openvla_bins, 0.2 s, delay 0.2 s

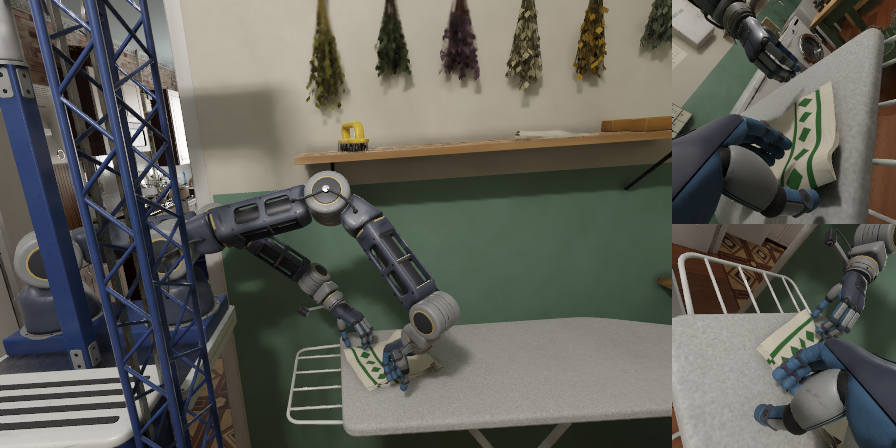R 135 348 807, 4 99 15, -46 -12 88, 29, tips 12 18 105, 17 59 105, 3 60 105, -10 60 102. L 56 328 994, 27 96 7, -73 16 67, 47, tips 12 -9 105, 18 -69 105, 3 -69 105, -11 -69 102. Camera 1470, -7 -97 -24

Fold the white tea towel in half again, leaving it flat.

128 128 128 128 128 128 90 128 128 128 128 128 128 128 128 128 128 128 128 128 128 128 128 128 128 150 128 128 128 128 128 128 128 128 128 128 128 128
